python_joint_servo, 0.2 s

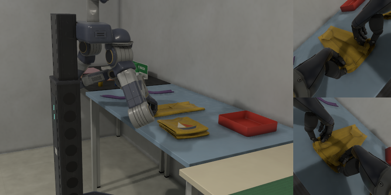R joints 82 39 -134 133 6 -70 49, 295 -60 18, -5 13 -99, 93 36 0, 12, tips 16 32 124, 21 60 125, 4 59 125, -13 57 122, -28 60 109. L joints -67 -28 28 134 3 -72 30, 295 69 17, -5 -13 -99, -95 32 0, 12, tips 15 -32 125, 21 -59 125, 4 -60 124, -12 -61 121, -28 -59 110. Torso joints 546. Base. Camera -499 -1603 564, 45 86 -25, 89 -46 2
right.servo_j([1.424, 0.684, -2.347, 2.320, 0.102, -1.230, 0.854])
right.gripper.move(0.012)
right.move_thumb(0.016, 0.032, 0.124)
right.move_index(0.021, 0.060, 0.125)
right.move_middle(0.004, 0.059, 0.125)
right.move_ring(-0.013, 0.057, 0.122)
right.move_little(-0.028, 0.060, 0.109)
left.servo_j([-1.173, -0.491, 0.497, 2.331, 0.051, -1.251, 0.522])
left.gripper.move(0.012)
left.move_thumb(0.015, -0.032, 0.125)
left.move_index(0.021, -0.059, 0.125)
left.move_middle(0.004, -0.060, 0.124)
left.move_ring(-0.012, -0.061, 0.121)
left.move_little(-0.028, -0.059, 0.110)
torso.move(0.546)
base.move(0.000, 0.000, 0.000)

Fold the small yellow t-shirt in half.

right.servo_j([1.419, 0.679, -2.335, 2.310, 0.111, -1.229, 0.847])
right.gripper.move(0.004)
right.move_thumb(0.015, 0.037, 0.124)
right.move_index(0.021, 0.056, 0.125)
right.move_middle(0.004, 0.055, 0.125)
right.move_ring(-0.013, 0.051, 0.122)
right.move_little(-0.028, 0.054, 0.109)
left.servo_j([-1.175, -0.477, 0.507, 2.316, 0.057, -1.257, 0.510])
left.gripper.move(0.004)
left.move_thumb(0.015, -0.037, 0.125)
left.move_index(0.021, -0.054, 0.125)
left.move_middle(0.004, -0.057, 0.125)
left.move_ring(-0.012, -0.057, 0.121)
left.move_little(-0.028, -0.053, 0.110)
